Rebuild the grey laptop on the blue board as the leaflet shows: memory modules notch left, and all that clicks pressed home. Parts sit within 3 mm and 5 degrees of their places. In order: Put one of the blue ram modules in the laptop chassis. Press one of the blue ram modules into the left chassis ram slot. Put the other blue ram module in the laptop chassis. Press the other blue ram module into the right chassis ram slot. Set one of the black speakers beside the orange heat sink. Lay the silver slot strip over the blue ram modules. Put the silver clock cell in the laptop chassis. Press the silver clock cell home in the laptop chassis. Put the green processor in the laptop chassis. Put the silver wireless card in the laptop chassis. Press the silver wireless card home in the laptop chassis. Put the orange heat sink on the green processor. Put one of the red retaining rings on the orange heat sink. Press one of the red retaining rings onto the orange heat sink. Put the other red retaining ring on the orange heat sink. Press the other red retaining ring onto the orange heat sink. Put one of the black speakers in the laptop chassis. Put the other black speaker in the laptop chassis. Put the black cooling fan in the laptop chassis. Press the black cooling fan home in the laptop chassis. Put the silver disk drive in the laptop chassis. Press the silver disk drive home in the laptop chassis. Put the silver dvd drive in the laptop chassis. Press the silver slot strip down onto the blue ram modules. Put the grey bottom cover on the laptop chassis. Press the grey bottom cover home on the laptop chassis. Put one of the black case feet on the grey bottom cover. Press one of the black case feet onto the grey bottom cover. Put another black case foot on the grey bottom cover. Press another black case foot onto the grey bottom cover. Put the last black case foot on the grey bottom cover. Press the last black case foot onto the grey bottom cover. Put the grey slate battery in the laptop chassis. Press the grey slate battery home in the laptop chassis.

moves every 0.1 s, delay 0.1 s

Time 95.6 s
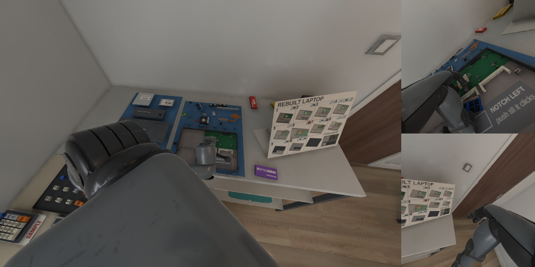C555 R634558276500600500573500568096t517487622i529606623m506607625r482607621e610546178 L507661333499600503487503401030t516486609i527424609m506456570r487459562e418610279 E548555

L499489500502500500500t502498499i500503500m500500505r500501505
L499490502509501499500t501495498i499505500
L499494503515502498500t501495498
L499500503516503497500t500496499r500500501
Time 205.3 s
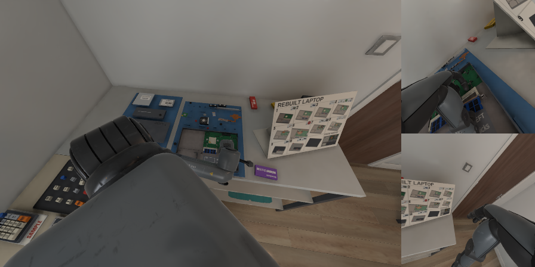C555 R634558276500600500573500568096t517487622i529606623m506607625r482607621e610546178 L529660329500600507487507401031t517486609i527421610m506456575r487460567e435610307 E548555

L505498496511500498500t500496500i500505499m500500499r500500499
L507500495506500499500t500495500i499506499m500500497r500500497e508503501
L508501497t500494499i499506498
L508501499501500500500t500501499i500498500m500500501r500500501
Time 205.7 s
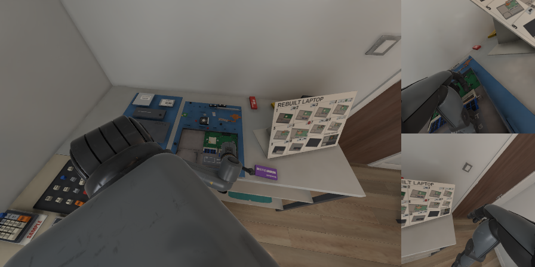C555 R634558276500600500573500568096t517487622i529606623m506607625r482607621e610546178 L531660328502598522487522403025t517483608i526426609m506456573r487460565e437611306 E548555

L505501501501500500500
L502501503t501503500
L500501503499500500500
L500500503497500500500
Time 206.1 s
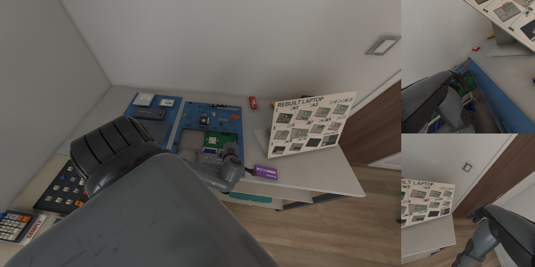C555 R634558276500600500573500568096t517487622i529606623m506607625r482607621e610546178 L533660328502597522487522403029t516485608i527423609m506456575r487460567e439612306 E548555

L500500502496500500500
L501500502497500500500
L501500502
L500499502t501499499
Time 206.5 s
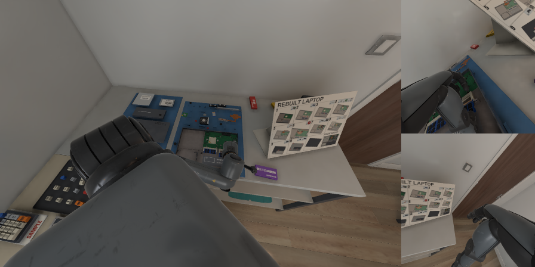C555 R634558276500600500573500568096t517487622i529606623m506607625r482607621e610546178 L533660328502598517487518402030t517486608i527423609m506456575r487460567e439612306 E548555

L500500503
Lt500498499
L500500502
hold
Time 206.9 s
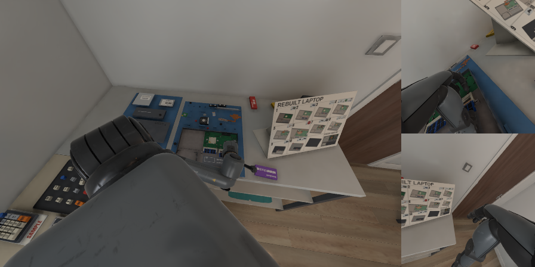C555 R634558276500600500573500568096t517487622i529606623m506607625r482607621e610546178 L533660329502598517487518402029t518485608i527423609m506456575r487460567e439612307 E548555

Lt499498499
hold
hold
L496499501501500501500t499501502i500497502
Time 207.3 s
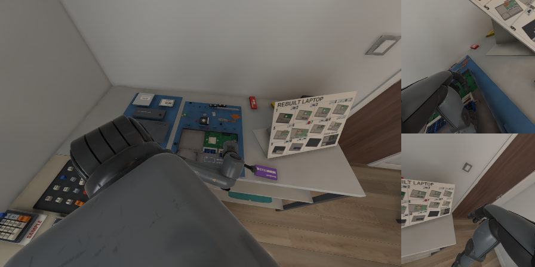C555 R634558276500600500573500568096t517487622i529606623m506607625r482607621e610546178 L533660329502598517487518402029t518485608i527423609m506456575r487460567e439612307 E548555

L492497501
L488497502501500500500t499502502
L488498503t499501501
L492502502
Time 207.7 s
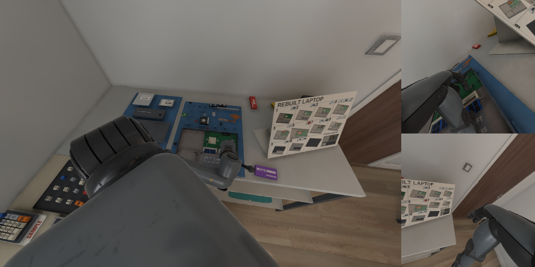C555 R634559276500600500573500568096t517487622i529606623m506607625r482607621e610546178 L529659329502598519487519403032t517486610i527421611m506456575r487460567e436611306 E547555

L497506500
Lt500501500
L500505500
hold
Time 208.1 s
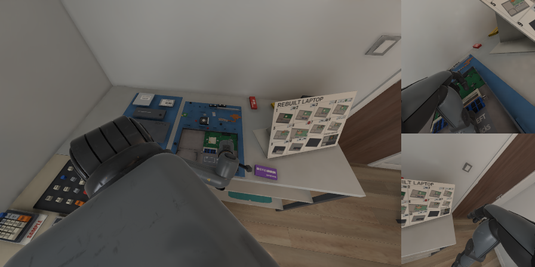C555 R634559276500600500573500568096t517487622i529606623m506607625r482607621e610546178 L528659330502598519487519403031t517485609i527421611m506456575r487460567e434610307 E548555

hold
Lt500502502
Lt500503502
hold
L500503501501500500500
L500502501
L500503501497500501500t500503502
